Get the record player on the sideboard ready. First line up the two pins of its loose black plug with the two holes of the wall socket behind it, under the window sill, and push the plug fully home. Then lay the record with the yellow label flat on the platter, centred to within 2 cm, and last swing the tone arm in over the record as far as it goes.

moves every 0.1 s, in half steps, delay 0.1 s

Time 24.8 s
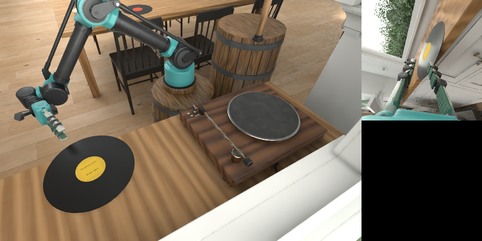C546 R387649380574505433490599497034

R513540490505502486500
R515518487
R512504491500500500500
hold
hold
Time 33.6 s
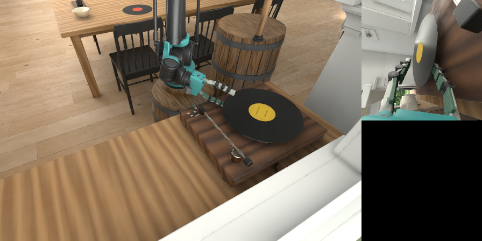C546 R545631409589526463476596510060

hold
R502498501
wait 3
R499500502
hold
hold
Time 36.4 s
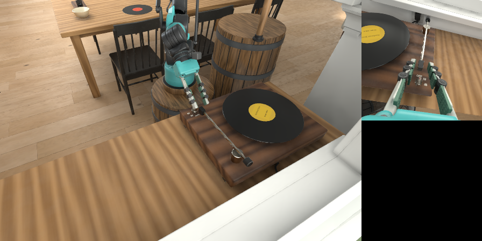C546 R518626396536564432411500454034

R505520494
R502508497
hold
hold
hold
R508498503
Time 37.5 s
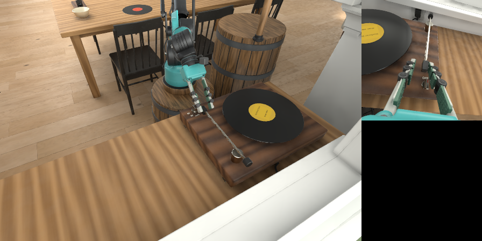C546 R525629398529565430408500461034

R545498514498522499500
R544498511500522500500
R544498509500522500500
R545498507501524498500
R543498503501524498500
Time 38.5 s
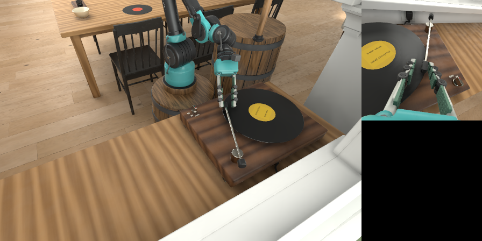C546 R546629402501564423400499498034

R507498500
hold
hold
R496496502
R490492503498498499500
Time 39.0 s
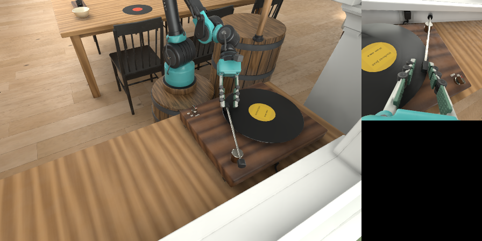C546 R546629402499565424400500500034

R490472510
R493448515500498500540
R492432517500496500540
R490424510498492499540
R482418501496486499540
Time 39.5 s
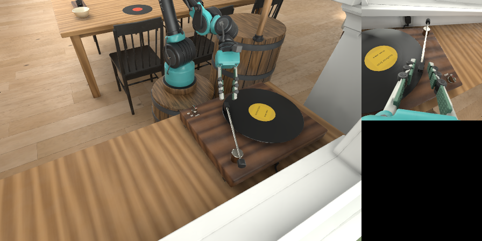C546 R544617405502565424400500498034

R473412492496482499540
R470408487496480499540
R468410486493478500540
R473422486493482500540
R480440490496486499535
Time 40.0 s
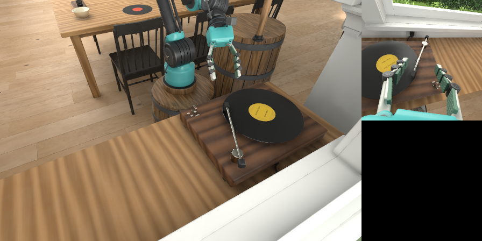C546 R536594402516563424402501480088

R489466494
R495488496497498500500
hold
hold
hold
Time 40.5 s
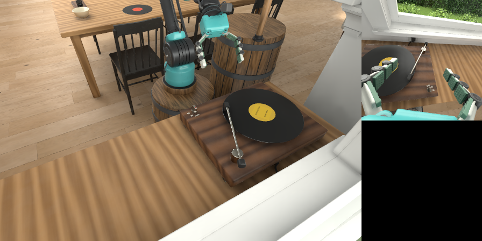C546 R534589401520561424403501475116

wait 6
R503500500
hold
hold
hold
hold
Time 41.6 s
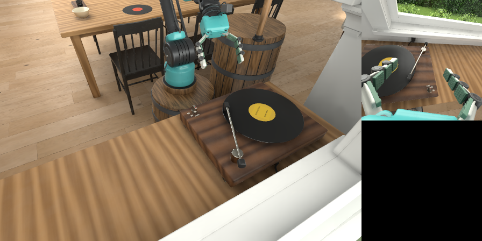C546 R534589401520561423403500476116

hold
hold
hold
hold
hold
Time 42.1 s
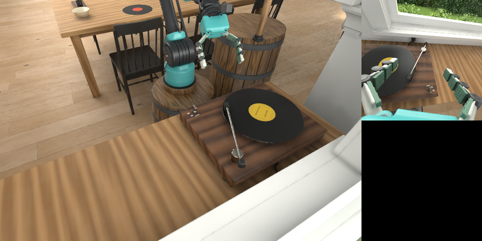C546 R534589401520561423403500476116

done
